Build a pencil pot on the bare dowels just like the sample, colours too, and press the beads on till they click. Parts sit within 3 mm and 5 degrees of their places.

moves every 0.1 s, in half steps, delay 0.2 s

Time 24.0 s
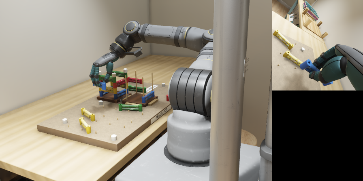C519 R466576511482598493409481464007t511530605i518549606m505551607e559543479

R570464561499568496500
R567486561499570496500
R562502555500568494500
R551516546500564494500
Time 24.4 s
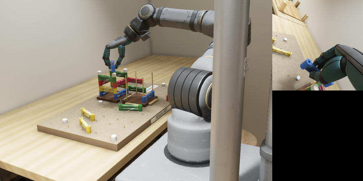C519 R477565521483599500402483503007t511530604i518549606m504551606e567532469

R537524534499556496500
R523528523500540497500
R512526514499526498500
R507522508
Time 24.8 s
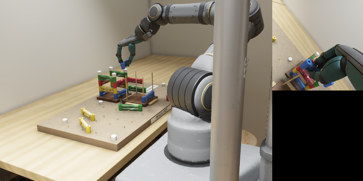C519 R486566528487599505408486537007t511530604i518549606m504551606e569524460

R503516503500506500500
Re504506502
hold
hold
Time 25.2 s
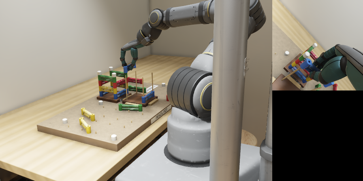C519 R489570531488599506415487551007t511530604i518549606m504551606e569521458

hold
R498502501501506502500
R500504500502510506500
R500506500502512509500
